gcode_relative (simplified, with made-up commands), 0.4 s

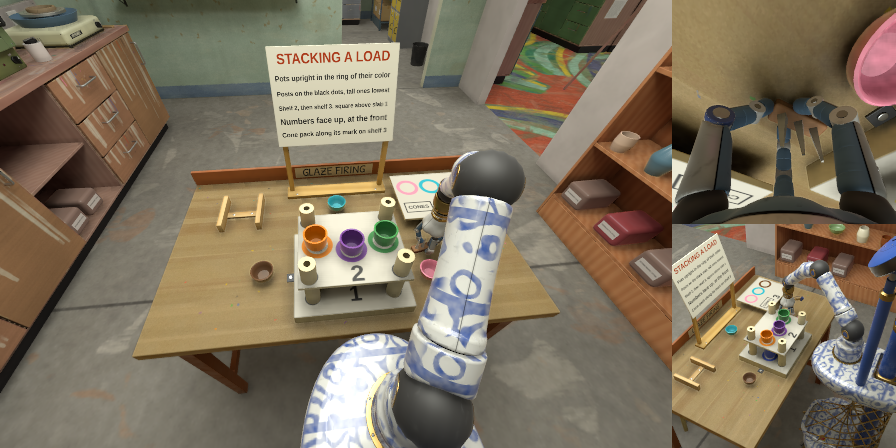R 523 -225 14, 0 0 -100, -17 99 0, 27, tips 0 -21 145, 18 10 146, -19 11 146. Base. Head -6 49. Camera 18 143 738, 66 -7 -75, -10 -99 0

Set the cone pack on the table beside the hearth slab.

G91 G1 X0.0 Y0.0 Z2.2 A0.0 B0.0 C0.0 S30.0
M100 (thumb) 0.0 -9.4 3.4
M100 (index) 13.2 6.7 6.0
M100 (middle) -13.4 6.1 5.9
